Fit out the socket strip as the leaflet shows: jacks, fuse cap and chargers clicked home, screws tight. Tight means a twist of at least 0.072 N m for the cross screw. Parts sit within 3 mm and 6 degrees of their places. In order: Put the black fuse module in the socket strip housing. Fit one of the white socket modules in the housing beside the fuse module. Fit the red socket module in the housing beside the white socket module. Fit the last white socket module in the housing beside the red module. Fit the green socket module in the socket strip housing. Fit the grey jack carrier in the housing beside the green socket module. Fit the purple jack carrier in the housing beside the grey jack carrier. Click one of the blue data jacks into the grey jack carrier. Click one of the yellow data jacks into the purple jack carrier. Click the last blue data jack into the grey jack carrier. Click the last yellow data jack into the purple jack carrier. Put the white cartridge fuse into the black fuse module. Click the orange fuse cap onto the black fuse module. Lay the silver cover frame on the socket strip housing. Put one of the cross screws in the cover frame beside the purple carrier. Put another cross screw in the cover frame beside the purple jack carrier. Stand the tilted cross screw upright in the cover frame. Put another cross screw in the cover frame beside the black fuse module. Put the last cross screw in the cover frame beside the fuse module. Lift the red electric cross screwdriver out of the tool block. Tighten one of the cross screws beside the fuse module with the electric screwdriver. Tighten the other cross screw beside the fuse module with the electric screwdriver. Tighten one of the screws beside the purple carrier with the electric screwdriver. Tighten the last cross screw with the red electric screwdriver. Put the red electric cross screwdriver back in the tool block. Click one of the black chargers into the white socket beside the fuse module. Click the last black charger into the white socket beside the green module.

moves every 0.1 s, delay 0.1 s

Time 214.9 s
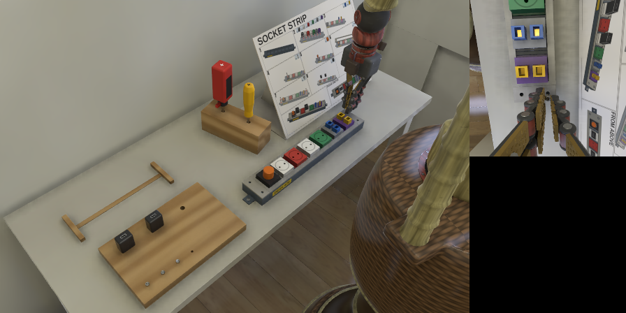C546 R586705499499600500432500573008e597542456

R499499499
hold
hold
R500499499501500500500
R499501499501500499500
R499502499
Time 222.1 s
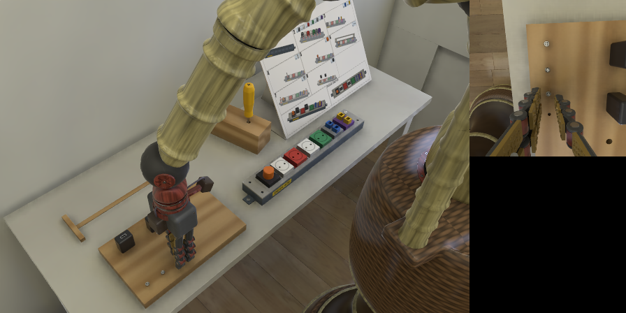C546 R473708377501600500431501572019e532551382

R502505500
hold
hold
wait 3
R501498499500500500483
hold
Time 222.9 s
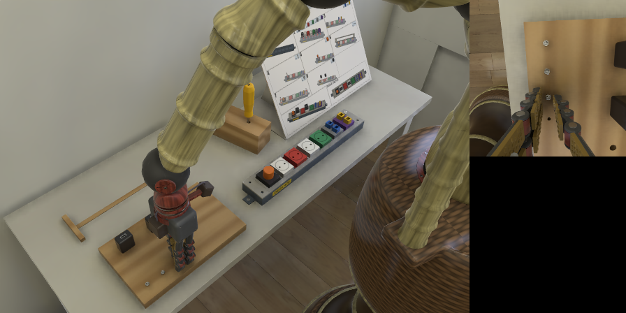C546 R473710377501600500431500572017e530554381

hold
hold
hold
hold
hold
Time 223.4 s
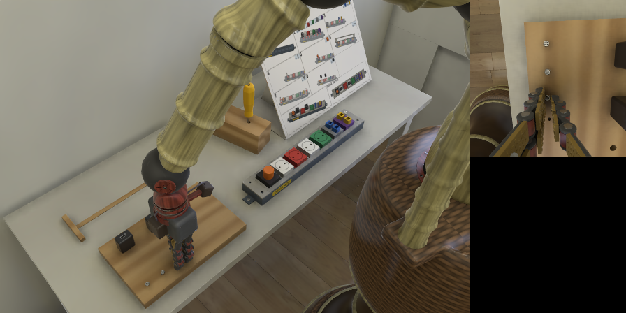C546 R473710377501600500431500572008e530554381

hold
R502492501
R504482503
R512475510
R526475520
